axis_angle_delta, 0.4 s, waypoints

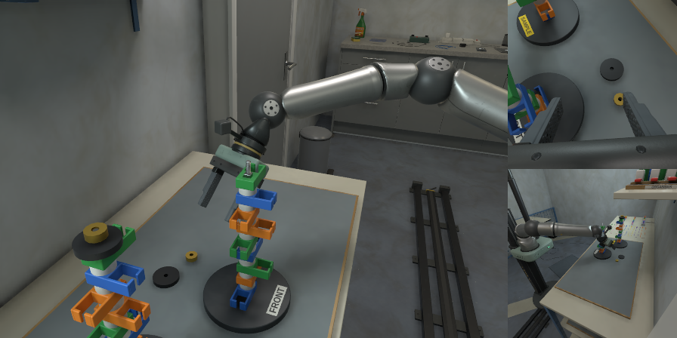R 753 174 155, 27 58 -77, 91 -42 -1, 70. Base. Camera 496 734 566, 27 -84 -46, -95 -32 2

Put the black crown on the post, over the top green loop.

position: 7.2 6.8 -9.0; rotation: 0.00 -0.02 -1.00 20.0
base: 0.0 0.0 0.0
